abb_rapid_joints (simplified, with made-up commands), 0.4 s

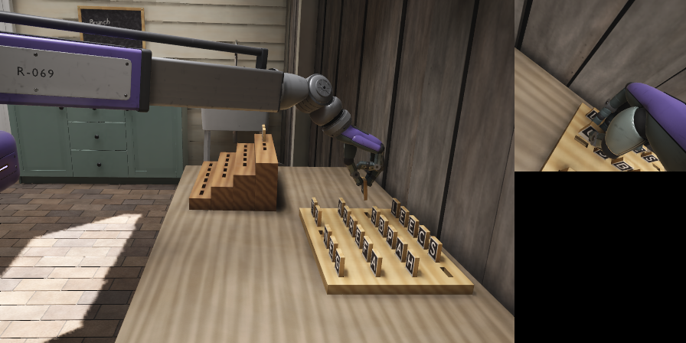R joints -28 84 232 -26 -48 39, 810 347 100, 11 0 -99, 99 0 11, 5, tips 14 37 123, 21 58 121, 5 56 123, -9 31 78, -18 32 70. Torso joints 658. Base. Camera 526 -543 382, 5 96 -29, 100 -4 3
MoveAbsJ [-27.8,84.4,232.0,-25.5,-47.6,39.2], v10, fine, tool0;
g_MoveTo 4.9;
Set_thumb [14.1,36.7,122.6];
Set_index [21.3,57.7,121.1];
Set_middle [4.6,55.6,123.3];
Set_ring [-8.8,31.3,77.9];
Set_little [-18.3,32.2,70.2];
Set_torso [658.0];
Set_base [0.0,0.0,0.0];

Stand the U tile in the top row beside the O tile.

MoveAbsJ [-35.9,86.9,206.5,-33.6,-52.0,47.7], v300, fine, tool0;
g_MoveTo 0.0;
Set_thumb [12.8,48.7,118.6];
Set_index [20.3,54.7,120.1];
Set_middle [4.7,51.3,121.5];
Set_ring [-8.9,31.2,76.9];
Set_little [-17.9,32.5,70.9];
Set_base [-0.1,0.0,0.0];
